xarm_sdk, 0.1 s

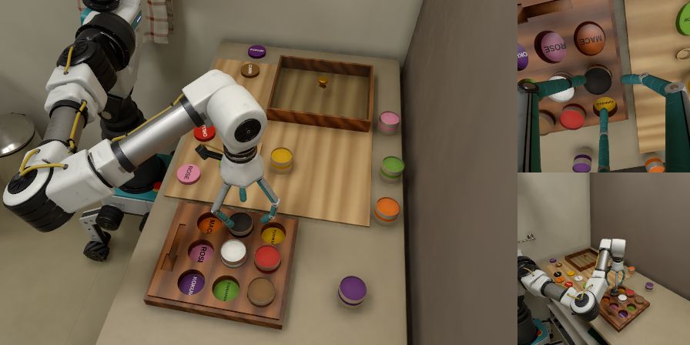R 519 -438 85, 1 3 -100, 66 75 3, 66, tips 0 -39 199, 35 19 199, -34 20 200. Base. Camera 650 -950 870, -12 62 -78, 98 19 -1
arm.set_servo_cartesian([519.4, -438.0, 85.4, 178.5, -0.5, 138.9])
arm.set_gripper_position(322)
arm.move_thumb(0.0, -39.2, 199.4)
arm.move_index(34.6, 19.3, 199.4)
arm.move_middle(-34.2, 20.3, 199.9)
base.move(0.0, 0.0, 0.0)

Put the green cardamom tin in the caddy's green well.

arm.set_servo_cartesian([570.0, -401.3, 91.0, 178.0, -0.5, 132.2])
arm.set_gripper_position(326)
arm.move_thumb(0.0, -39.4, 199.5)
arm.move_index(35.0, 19.5, 199.5)
arm.move_middle(-33.6, 19.8, 199.5)
base.move(-0.1, 0.1, 0.0)
